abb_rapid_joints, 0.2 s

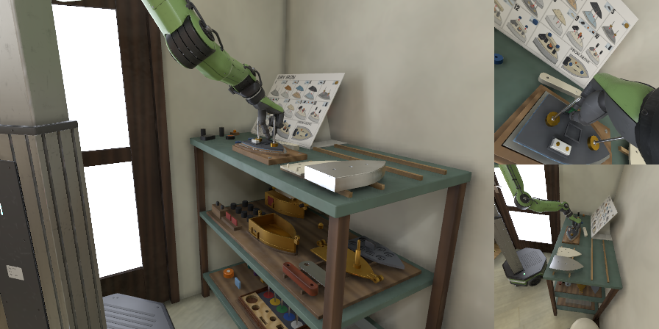R joints -5 33 83 -53 55, 434 -460 860, 2 -5 -100, 71 -70 5, 0, tips 15 38 124, 16 56 126, 6 45 64, -10 42 57. Torso joints 873. Base. Camera -637 -701 1050, 92 28 -26, 29 -96 -1
MoveAbsJ [-5.1,32.6,83.1,-52.7,54.8], vmax, fine, tool0;
g_MoveTo 0.0;
Set_thumb [15.5,37.6,124.4];
Set_index [16.0,55.9,125.8];
Set_middle [6.4,45.0,64.5];
Set_ring [-10.0,42.2,57.1];
Set_torso [873.1];
Set_base [0.0,0.0,0.0];

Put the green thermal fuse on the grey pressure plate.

MoveAbsJ [-5.0,32.5,82.8,-52.4,54.7], vmax, fine, tool0;
Set_thumb [17.0,46.5,121.5];
Set_index [17.2,47.0,122.8];
Set_middle [6.4,44.9,64.3];
Set_ring [-10.0,41.4,57.6];
